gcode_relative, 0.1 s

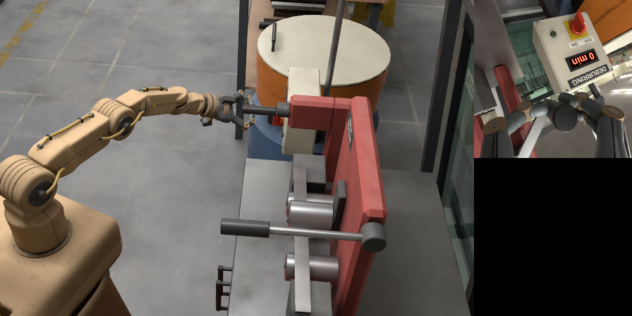R 642 -207 1004, 67 -63 -40, 74 57 35, 14, tips 0 -12 107, 10 13 110, -10 20 110. Camera -422 -660 1891, 67 31 -67, 45 -89 3

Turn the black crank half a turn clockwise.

G91 G1 X-6.7 Y-2.3 Z-4.4 A-1.8 B4.1 C-0.1 S0.0
